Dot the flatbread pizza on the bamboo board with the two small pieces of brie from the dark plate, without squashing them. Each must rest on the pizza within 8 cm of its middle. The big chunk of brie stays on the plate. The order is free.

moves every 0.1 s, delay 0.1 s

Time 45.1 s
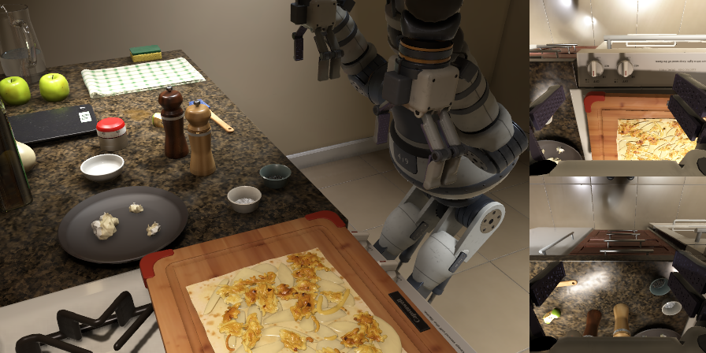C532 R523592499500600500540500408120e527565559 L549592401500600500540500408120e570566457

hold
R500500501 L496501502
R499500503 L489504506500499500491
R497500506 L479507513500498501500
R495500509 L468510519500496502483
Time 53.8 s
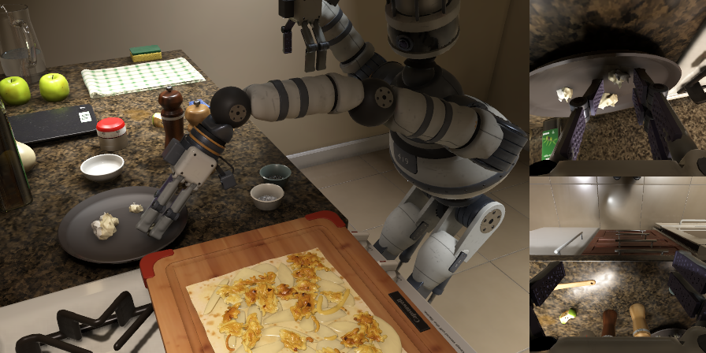C532 R517592511500600500540500408120e523566571 L450628418441573466530481406038e547594461

L513506505504509491500
L515506506504510490497
L518506507504511489508
L519506507504512489500
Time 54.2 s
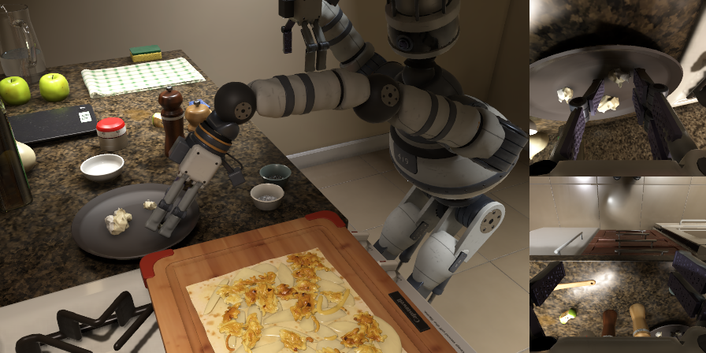C532 R517592511500600500540500408120e523566571 L455628420445580476518483403038e549592459

L518506507504512490500
L518506507503512490500
L518506508503512490500
L518507509503513490500
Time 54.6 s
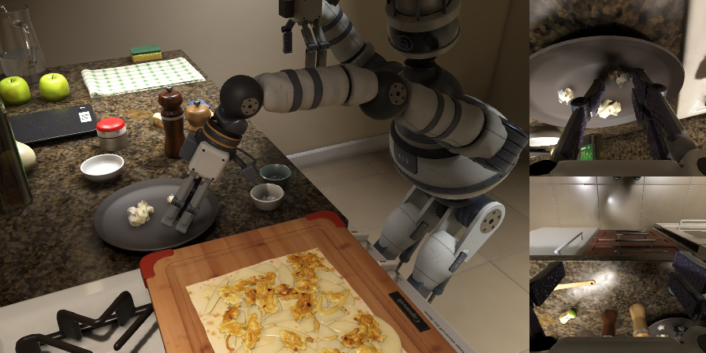C532 R517592511500600500540500408120e523566571 L462628423452587487500486401036e551589456

L518507509502513490500
L517507508501512491500
L516507508501512491500
L513506507501509492500
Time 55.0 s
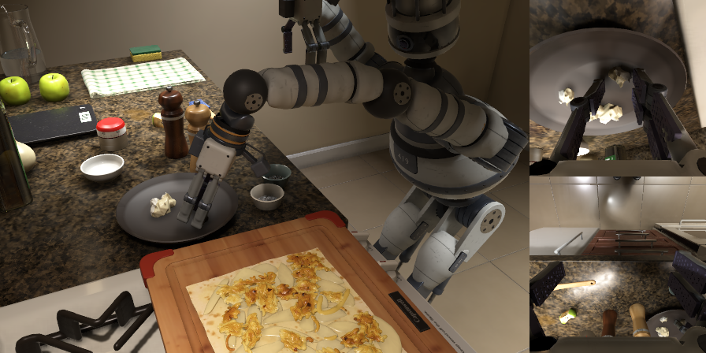C532 R517592511500600500540500408120e523566571 L469629426461592496482488402037e552588455

L510506505501507494500
L505506503
hold
hold
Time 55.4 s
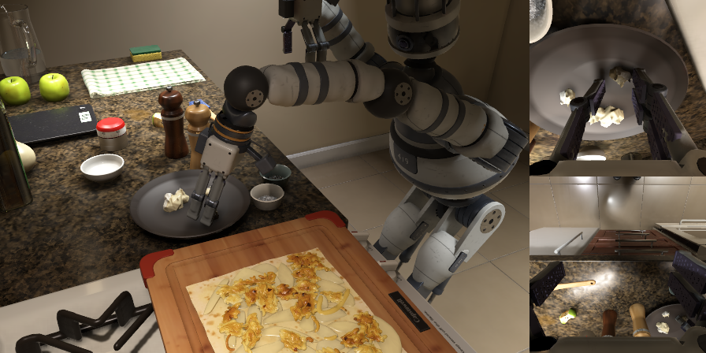C532 R517592511500600500540500408120e523566571 L472629428467595500471490405037e552587454

hold
L502501500501498498500
L502498500502496498500
L501497499502490499500
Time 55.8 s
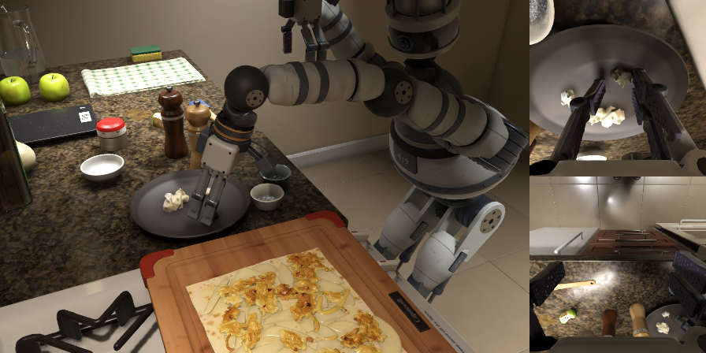C532 R517592511500600500540500408120e523566571 L473629428468595500472490405036e552587454

L501497498502485500500
L501499498502482499500
L501500497502482499497
L501502498501485499500
